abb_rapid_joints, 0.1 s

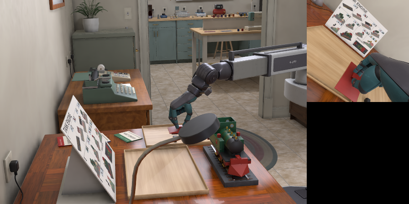R joints -21 90 183 -20 -58 34, 774 220 134, 0 0 -100, 99 -13 0, 13, tips 15 33 122, 24 62 122, 6 61 123, -8 28 65, -16 31 57. Torso joints 586. Base. Camera 1218 1713 659, -21 -94 -26, -97 23 -3
MoveAbsJ [-20.6,89.8,182.8,-19.9,-58.1,33.6], vmax, fine, tool0;
g_MoveTo 13.3;
Set_thumb [15.2,33.2,121.8];
Set_index [23.6,61.7,122.5];
Set_middle [6.0,61.2,123.2];
Set_ring [-7.5,28.5,65.2];
Set_little [-16.2,30.6,56.7];
Set_torso [586.3];
Set_base [0.0,0.0,0.0];

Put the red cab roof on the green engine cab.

MoveAbsJ [-22.4,93.9,168.4,-20.0,-62.7,33.8], vmax, fine, tool0;
g_MoveTo 0.0;
Set_thumb [15.5,47.2,116.8];
Set_index [22.7,55.3,120.8];
Set_middle [6.2,52.6,119.2];
Set_ring [-7.8,28.5,64.2];
Set_little [-16.0,30.6,57.8];
Set_base [-0.2,-0.1,0.0];
